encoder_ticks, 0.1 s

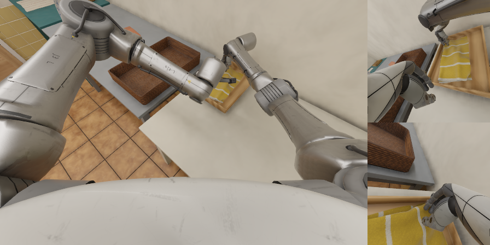R joints 56 24 -30 47 37 -59 11, 860 -272 46, -5 -4 -100, 99 16 -6, 17, tips 16 34 134, 25 67 136, 6 67 136, -11 67 131. L joints 91 22 -100 110 47 -80 121, 582 -99 125, 0 0 -100, -100 -5 0, 16, tips 16 -35 134, 25 -66 135, 6 -67 136, -11 -67 131. Torso joints 738. Base. Head 0 60. Camera 123 -2 619, 49 0 -87, 0 -100 0
2686,2319,1701,2588,2472,1379,2172,17,16,34,134,25,67,136,6,67,136,-11,67,131,3079,2299,910,3297,2582,1134,3420,16,16,-35,134,25,-66,135,6,-67,136,-11,-67,131,738,0,0,2048,2049,2734

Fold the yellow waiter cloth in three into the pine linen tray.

2717,2303,1692,2519,2455,1399,2196,16,16,35,134,25,67,136,6,67,135,-11,67,131,3079,2299,910,3297,2582,1134,3420,17,16,-35,135,25,-67,136,6,-67,136,-11,-67,131,738,0,0,2048,2048,2734
